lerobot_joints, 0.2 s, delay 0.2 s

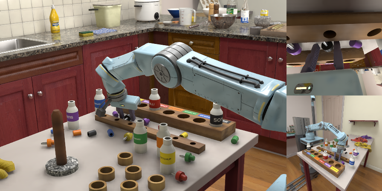R joints 3 74 -17 38 -23 73 51, 785 -162 21, 8 -34 -94, 97 23 0, 35. Torso joints 528. Camera -103 737 506, 63 -71 -31, -76 -65 -3
{"j1.pos": 3.0, "j2.pos": 73.8, "j3.pos": -16.9, "j4.pos": 37.9, "j5.pos": -23.5, "j6.pos": 72.7, "j7.pos": 50.9, "grip.pos": 49, "t1.pos": 528.5}

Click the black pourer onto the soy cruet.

{"j1.pos": 2.9, "j2.pos": 73.7, "j3.pos": -16.8, "j4.pos": 38.7, "j5.pos": -23.2, "j6.pos": 71.7, "j7.pos": 51.3, "grip.pos": 49, "t1.pos": 528.5}
